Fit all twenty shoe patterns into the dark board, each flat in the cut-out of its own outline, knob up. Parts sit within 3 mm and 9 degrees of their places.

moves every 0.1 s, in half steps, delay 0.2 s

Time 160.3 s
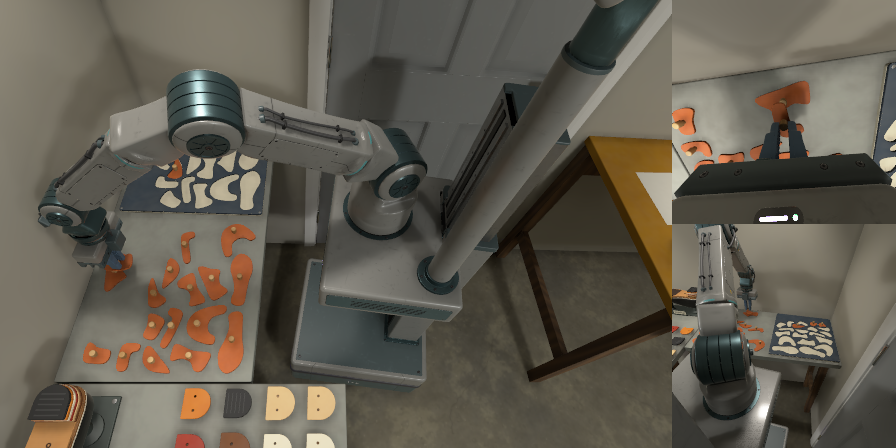C557 R390707348499600500508500600011e461596349

R502500557500540500500
R500500558500540500500
R502500557500540500500
R502500557500540500500e496504509
R502498557500542500500
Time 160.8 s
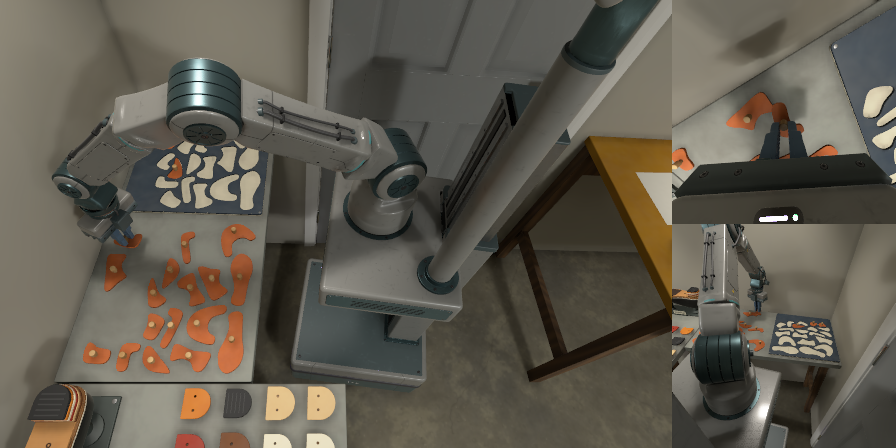C557 R391707365499600500546501589011e460595354

R500500558502542500500
R500500558502540500500
R502500557500540500500
R502500557500540500500
R502500557500540500500
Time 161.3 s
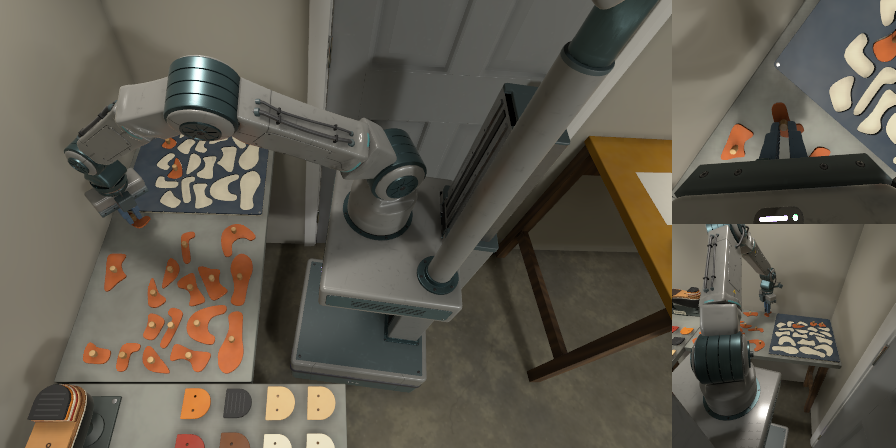C557 R391707380499600500575500566011e459596358

R500500558500540500500
R500500558500540500500
R501500560500540500500
R502500557500540500500
R502500557500542500500
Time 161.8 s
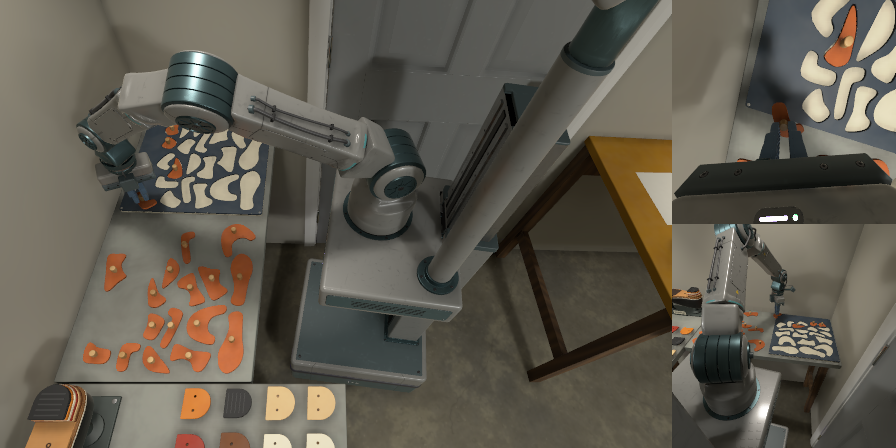C557 R392707395500600500594500535011e456598363

R502500557500542500500
R500500558500540500500
R500500558500540502500
R502500557500540500500
R502500557500540500500
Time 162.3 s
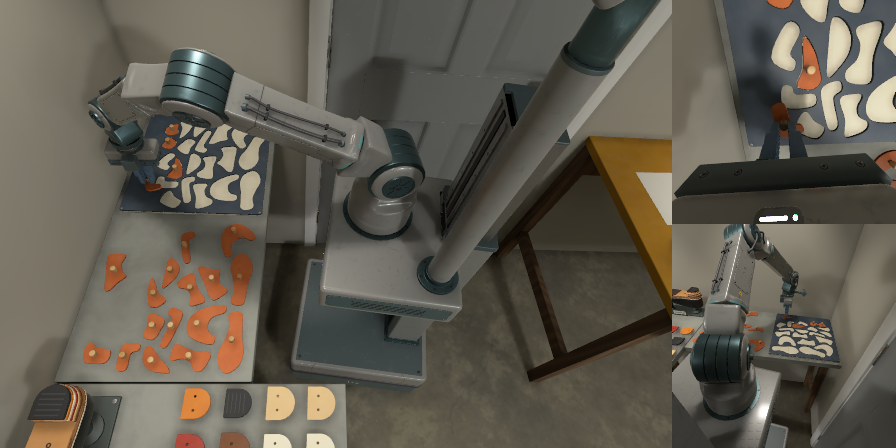C557 R392707408500600500600500502011e454600368

R500500558502540500500
R500500558502540500500
R502500555500540500500
R501500553500540502500e489520521
R502502549500540500500e490522517
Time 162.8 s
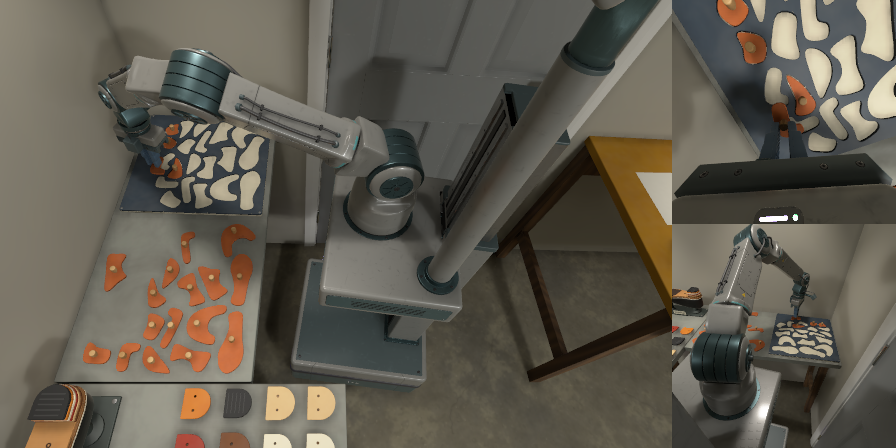C557 R392707423500600501594500466011e452605374

R500504539500538500500
R501506529500534500500
R501508518500524502500
R500508508500514500500
R500506502500506500500
